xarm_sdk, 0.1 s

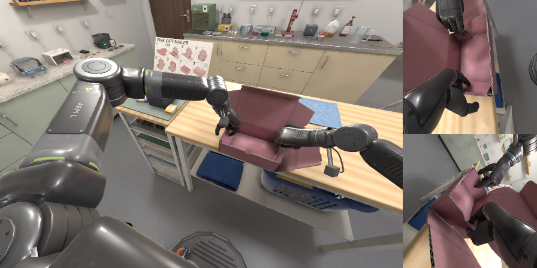R 542 -105 901, 40 9 -91, 2 99 10, 0, tips 12 42 120, 17 53 124, 7 45 63, -10 42 56, -22 42 51. L 507 121 913, -1 29 -96, -50 83 26, 29, tips 15 -18 125, 14 -80 126, 6 -44 74, -10 -40 66, -21 -39 59. Base. Head 24 44. Camera 95 33 1358, 61 29 -73, 41 -91 -2
right.set_servo_cartesian([541.9, -105.2, 900.8, 173.5, 23.1, 176.3])
right.set_gripper_position(0)
right.move_thumb(11.7, 42.2, 120.5)
right.move_index(16.8, 53.5, 124.0)
right.move_middle(6.6, 44.8, 62.8)
right.move_ring(-10.3, 42.2, 55.8)
right.move_little(-22.0, 42.2, 50.8)
left.set_servo_cartesian([507.0, 121.3, 913.4, 164.8, 7.6, -151.2])
left.set_gripper_position(257)
left.move_thumb(15.2, -18.0, 124.5)
left.move_index(14.2, -80.2, 125.9)
left.move_middle(6.3, -43.8, 73.9)
left.move_ring(-9.8, -40.5, 65.8)
left.move_little(-21.3, -39.5, 59.2)
base.move(0.0, 0.0, 0.0)
head.move(24.1, 44.0)

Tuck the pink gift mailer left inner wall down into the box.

right.set_servo_cartesian([539.9, -105.7, 884.2, 174.6, 21.9, 177.1])
right.move_thumb(18.2, 63.2, 111.0)
right.move_index(21.3, 28.7, 110.7)
right.move_middle(6.6, 44.9, 63.3)
right.move_ring(-10.5, 42.4, 55.6)
right.move_little(-21.6, 42.2, 50.7)
left.set_servo_cartesian([511.9, 119.5, 910.8, 164.8, 7.6, -160.7])
left.set_gripper_position(176)
left.move_thumb(15.2, -26.0, 123.5)
left.move_index(15.2, -72.2, 124.9)
left.move_middle(6.3, -43.8, 72.9)
left.move_ring(-9.8, -40.5, 64.8)
left.move_little(-21.3, -39.5, 58.2)
base.move(0.0, -0.1, 0.0)
